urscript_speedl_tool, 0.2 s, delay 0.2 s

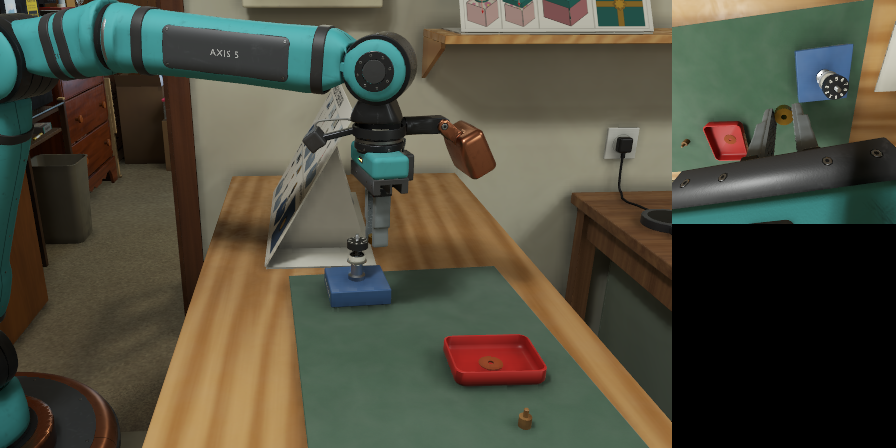R 56 316 808, 0 100 -1, -23 1 97, 21. Base. Camera 450, 0 35 94, 100 0 0

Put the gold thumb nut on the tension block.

speedl(in_tool([-0.009, 0.106, 0.023, 0.02, -0.04, -0.41]), a=5)
rq_move(217)
set_base([0.000, 0.000, 0.00])
